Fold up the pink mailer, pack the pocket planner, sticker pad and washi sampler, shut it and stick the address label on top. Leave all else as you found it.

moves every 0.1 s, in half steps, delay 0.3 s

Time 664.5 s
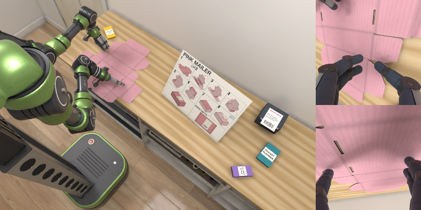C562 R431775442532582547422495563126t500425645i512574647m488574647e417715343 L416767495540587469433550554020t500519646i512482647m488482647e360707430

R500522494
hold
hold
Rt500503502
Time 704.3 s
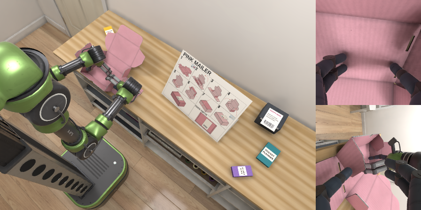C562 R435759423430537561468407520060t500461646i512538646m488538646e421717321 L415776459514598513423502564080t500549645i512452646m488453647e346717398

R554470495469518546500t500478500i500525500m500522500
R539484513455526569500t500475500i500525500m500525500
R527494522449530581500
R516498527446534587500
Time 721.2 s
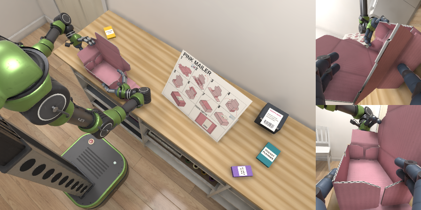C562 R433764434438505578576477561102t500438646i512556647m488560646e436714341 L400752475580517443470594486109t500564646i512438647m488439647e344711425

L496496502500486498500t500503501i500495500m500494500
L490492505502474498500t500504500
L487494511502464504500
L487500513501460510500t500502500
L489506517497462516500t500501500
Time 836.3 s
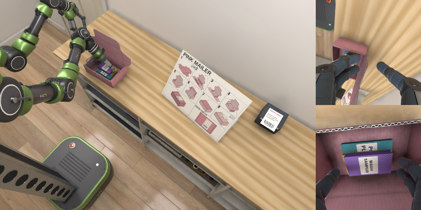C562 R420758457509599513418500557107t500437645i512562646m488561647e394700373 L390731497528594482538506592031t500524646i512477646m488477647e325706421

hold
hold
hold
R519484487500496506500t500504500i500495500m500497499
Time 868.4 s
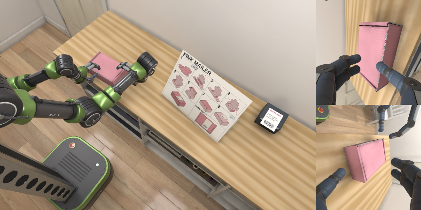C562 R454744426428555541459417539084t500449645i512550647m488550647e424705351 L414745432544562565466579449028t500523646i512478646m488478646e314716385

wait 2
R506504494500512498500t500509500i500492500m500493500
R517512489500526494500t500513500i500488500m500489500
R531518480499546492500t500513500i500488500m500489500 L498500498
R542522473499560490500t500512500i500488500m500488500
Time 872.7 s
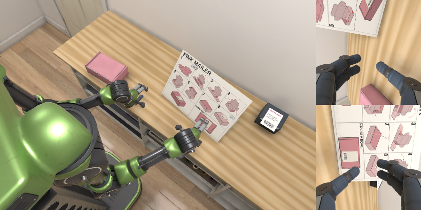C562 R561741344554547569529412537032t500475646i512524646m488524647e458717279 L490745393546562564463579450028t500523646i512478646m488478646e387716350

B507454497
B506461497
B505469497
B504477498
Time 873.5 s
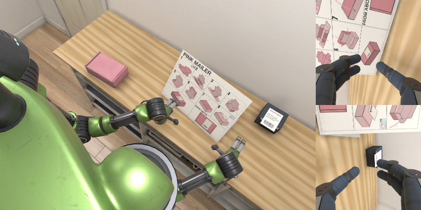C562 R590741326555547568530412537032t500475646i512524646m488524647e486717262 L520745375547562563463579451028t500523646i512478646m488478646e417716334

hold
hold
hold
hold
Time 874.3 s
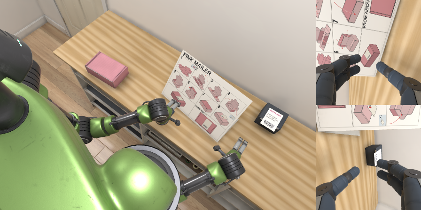C562 R590741326555547568530412537032t500475646i512524646m488524647e486717262 L520745375547562563463579451028t500523646i512478646m488478646e417716334

R579522543
R604528559504498496500
R626526572504498496500
R637522579506498496500
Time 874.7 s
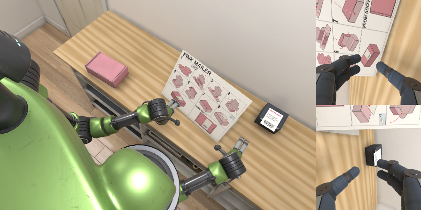C562 R596742329556547569529411536032t500475646i512524646m488524647e492717264 L520745375548562563463579451028t500523646i512478646m488478646e417716334

R637512581506500496500
R629504578506500496500
R610496567
R587492554502500496500
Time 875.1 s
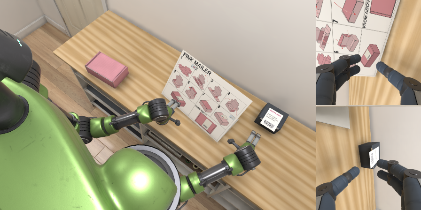C562 R617747341556543571527410534032t500475646i512524646m488524647e512714273 L520745376547562563463579451028t500523646i512478646m488478646e417716334

R554492534
R527494518
hold
R500496502
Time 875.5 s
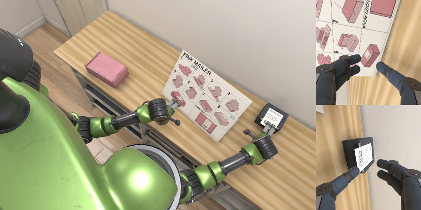C562 R633747350556541572525409532032t500475646i512524646m488524647e527708280 L520745375547562563463579451028t500523646i512478646m488478646e417716334

hold
hold
hold
hold
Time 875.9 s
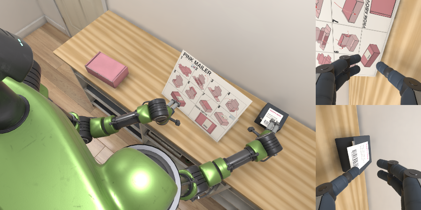C562 R634746351557541572525409532032t500475646i512524646m488524647e528708281 L520745375548562563463579451028t500523646i512478646m488478646e417716334

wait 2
R496518498510500493500
R494540496521500485500
R492560495529500480500
R494566496532502476500
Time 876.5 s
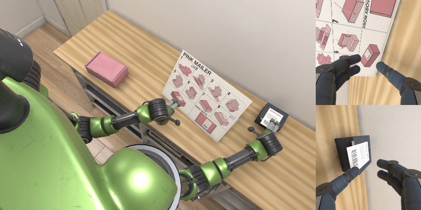C562 R634747351557538573523408530032t500475646i512524646m488524647e528708281 L520745375548562563463579451028t500523646i512478646m488478646e417716334

R504566506534502476500
R513562519530502476500
R524544530521502483500
R526524532
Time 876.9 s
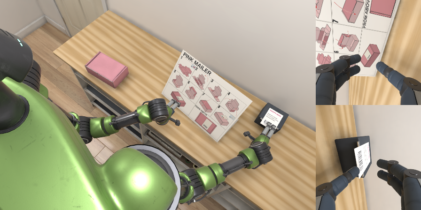C562 R635757352561518578512402513032t500475646i512524646m488524647e525710278 L520745375548562563463579451028t500523646i512478646m488478646e417716334

R520506525
hold
hold
hold
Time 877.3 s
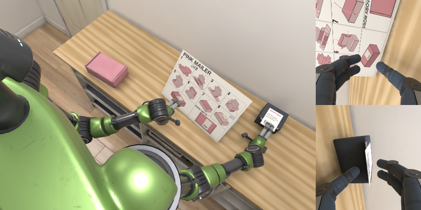C562 R638762356562509578506400506032t500475646i512524646m488524647e531706282 L520745376547562563463579451028t500523646i512478646m488478646e417716334

hold
hold
Rt500505500i500495500m500495500
hold
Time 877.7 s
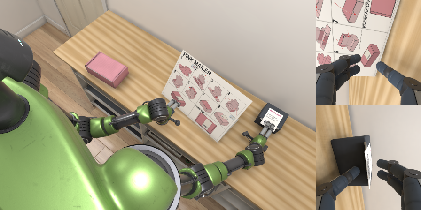C562 R639762357562509578506400507032t500475646i512524646m488524647e532706282 L520745375548562563463579451028t500523646i512478646m488478646e417716334

Rt500505500m500495500
Rt500505500i500495500m500495500
Rt500505500i500496500m500495500
Rt500505500i500495500m500495500
Rt500505500i500495500m500495500
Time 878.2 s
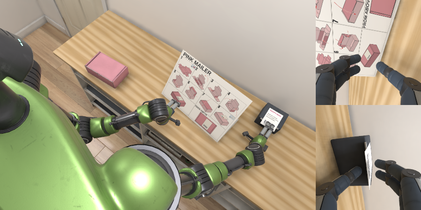C562 R639762357562509578506400507021t500481646i512519646m488518647e532706282 L520745375547562563463579451028t500523646i512478646m488478646e417716334

Rt500505500i500495500m500495500
Rt500505500i500495500m500494500
Rt500505500i500495500m500494500
Rt500505500i500495500m500494500
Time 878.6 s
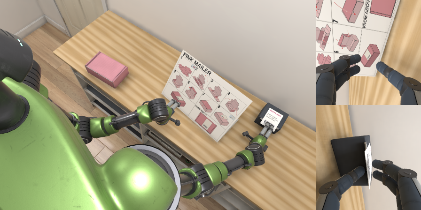C562 R639762357562509578506400507009t500487646i512513646m488512647e532706282 L520745375547562563463579451028t500523646i512478646m488478646e417716334

Rt500505500i500495500m500495500
Rt500502500i500498500m500499500
Rt500510495i500494497m500491496
Rt500519489i500486493m500484492
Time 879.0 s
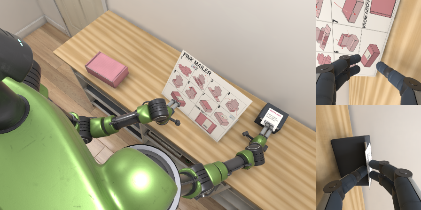C562 R639762357562509578506400507000t500492646i512508647m488508647e532706282 L520745375547562563463579451028t500523646i512478646m488478646e417716334

Rt500525484i500481490m500479488
hold
Ri500481490m500478488
Rt500523486m500479489
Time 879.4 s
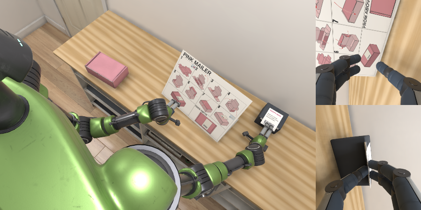C562 R639762357562509578506400507000t500494645i512507646m488507647e532705282 L520745375547562563463579451028t500523646i512478646m488478646e417716334

hold
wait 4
R494490498
R494472498
R494454496
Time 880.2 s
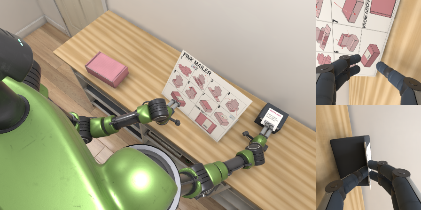C562 R639762357562509578506400506000t500495644i512506646m488506647e532705282 L520745375547562563463579451028t500523646i512478646m488478646e417716334

R492436493498500500500
R493424492498500502500
R489422489496500504500
R487424485494500506500
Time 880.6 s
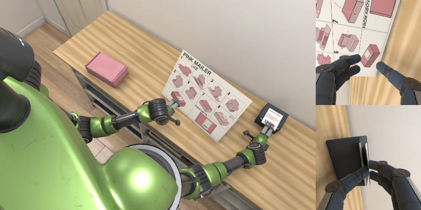C562 R639756357562509578506400507000t500495644i512506646m488506647e530707281 L520745375547562563463579451028t500523646i512478646m488478646e417716334

R481430479490500507500
R481442479
R485462485494500504500
R491482491
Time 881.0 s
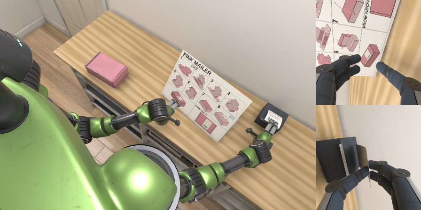C562 R637744354562515577510401511000t500495644i512506646m488506647e525709279 L520745375547562563463579451028t500523646i512478646m488478646e417716334

hold
hold
hold
R480492475t500522487i500481490m500479489
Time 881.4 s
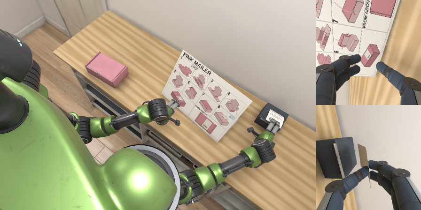C562 R635741352561517577511402513000t500495644i512506646m488506647e524710278 L520745375548562563463579451028t500523646i512478646m488478646e417716334

R461486451502500498500
R448484435
R446482432504500498500
R446484436504500496500
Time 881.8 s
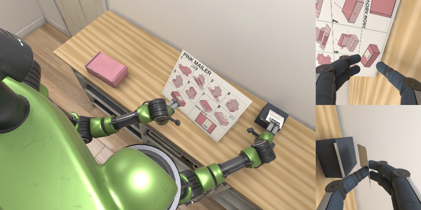C562 R634740350562517577511401513000t500495644i512506646m488506647e521711276 L520745376547562563463579451028t500523646i512478646m488478646e417716334

R448486439
R446486440
R444486442
R442486442
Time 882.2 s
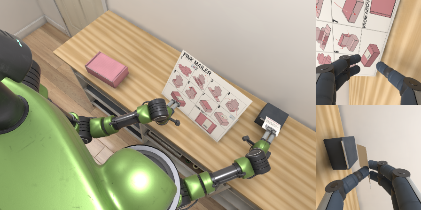C562 R625738339562515577510401511000t500495644i512506646m488506647e511715270 L520745375548562563463579451028t500523646i512478646m488478646e417716334

R438486442502500498500
R420486435
R402484430
R398486433
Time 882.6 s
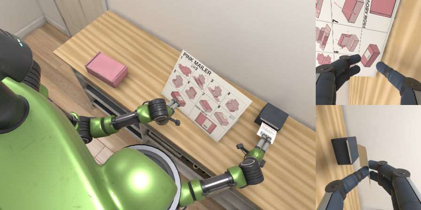C562 R617736330562515577510401511000t500495644i512506646m488506647e500717266 L520745375547562563463579451028t500523646i512478646m488478646e417716334

R411486446
R440492468
R469496484
hold
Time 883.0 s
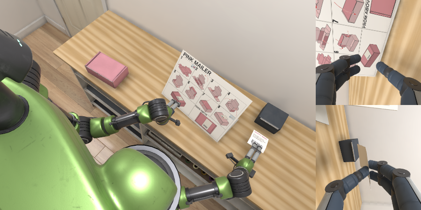C562 R602734320562514577509401510000t500495644i512506646m488506647e484717263 L520745375548562563463579451028t500523646i512478646m488478646e417716334

R496498498
hold
hold
B497503500
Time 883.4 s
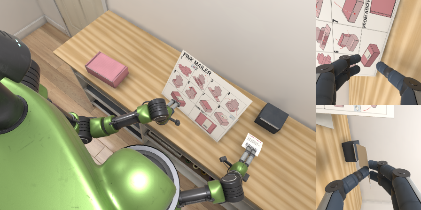C562 R598734318562514577509401510000t500495644i512506646m488506647e480717262 L520745376547562563463579451028t500523646i512478646m488478646e417716334

B488511501
B476522502
Rt500521488i500480489m500478488 B466531502
B461535502
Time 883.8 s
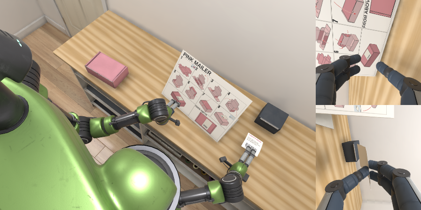C562 R597734318562514577509401510000t500495644i512506646m488506647e478717262 L519745375547562563462579451028t500523646i512478646m488478646e415716334

B461535502
B468529502
B479519502
B492508501
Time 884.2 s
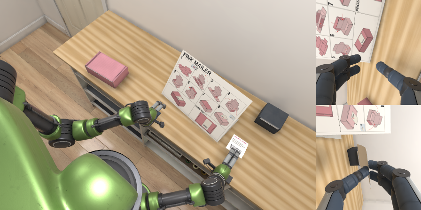C562 R574733315561513578508401510000t500495644i512506646m488506646e457717258 L495745372547561563464579451028t500523646i512478646m488478646e393716330

B500507501
B503516502
B503529503
B503541504
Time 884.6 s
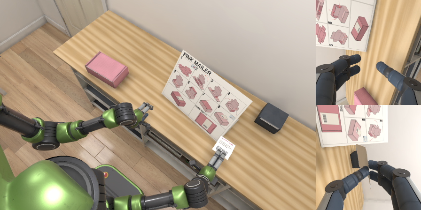C562 R567734315561514578509401510000t500495644i512506646m488506646e450717258 L488745372547562563463579451028t500523646i512478646m488478646e386716329

B503551506
B503558507
B504563507
B505566507
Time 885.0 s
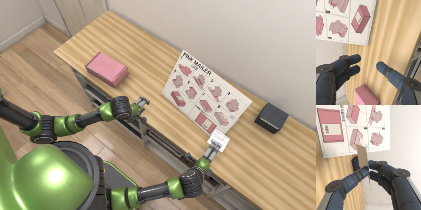C562 R552733330560513579508401510000t500495644i512506646m488506646e438717269 L472745386546562564464579450028t500523646i512478646m488478646e373716340

B505567508
B505566508
B505564507
B505559506
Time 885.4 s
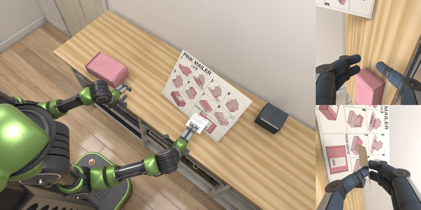C562 R534734349558514580509401511000t500495644i512506646m488506646e418717288 L453745403545562565465579449028t500523646i512478646m488478646e352716357

B504552506
B503543505
B502532504
B501520502
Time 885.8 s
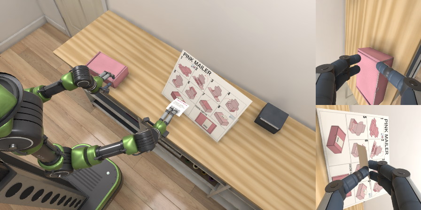C562 R512733369557514581508401511000t500495644i512506646m488506646e399717305 L431745421544562566466579448028t500523646i512478646m488478646e331716373

B501509501
hold
hold
hold
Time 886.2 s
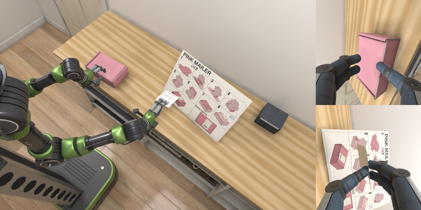C562 R504733376556514582508401511000t500495644i512506646m488506646e392717311 L422745428543562566467579448028t500523646i512478646m488478646e323716379

hold
hold
R483494519502500504500 L501500512500508502500
R471494538505500508500 L511502523500518506500
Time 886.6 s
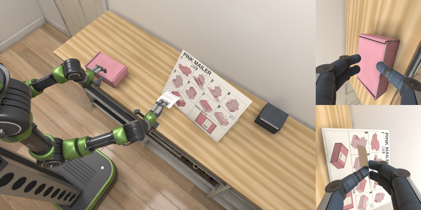C562 R506734375556514582508401511000t500495644i512506646m488506646e392717311 L424745427543562566466579448028t500523646i512478646m488478646e324716379

R456494563507502516500 L522504537499530508500
R441496582509502521500 L525506548497540510500
R424498595509502523500 L524508560497548512500
R409500602506502524500 L522508566495554512500
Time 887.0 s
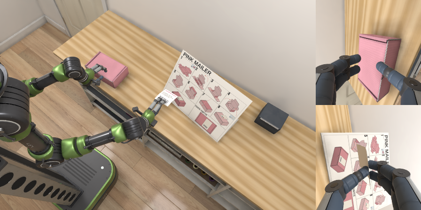C562 R501733382556515582514401508000t500495644i512506646m488506646e391717310 L425746431547563561459578452028t500523646i512478646m488478646e325716380

R397504602502502524500 L516506569495558512500
R389506599501502522500 L510504569495560512500
R382510593497502520500 L502502566495560510500
R376512586495502516500 L496500566495560508500
